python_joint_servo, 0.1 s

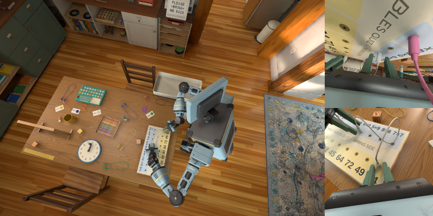R joints 118 4 -107 117 -146 60 77, 398 155 68, 41 57 -71, 82 -58 1, 22. L joints 110 91 -99 121 -70 32 -44, 449 336 69, 42 -58 -70, 82 58 0, 32. Torso joints 331. Base. Camera 346 414 1417, 13 -32 -94, -89 -45 4
right.servo_j([2.063, 0.067, -1.860, 2.038, -2.555, 1.054, 1.346])
right.gripper.move(0.022)
left.servo_j([1.928, 1.589, -1.730, 2.112, -1.216, 0.567, -0.762])
left.gripper.move(0.032)
torso.move(0.331)
base.move(0.000, 0.000, 0.000)

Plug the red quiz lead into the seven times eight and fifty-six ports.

right.servo_j([2.128, 0.124, -1.823, 2.164, -2.493, 1.104, 1.356])
left.servo_j([1.935, 1.609, -1.720, 2.119, -1.200, 0.588, -0.773])
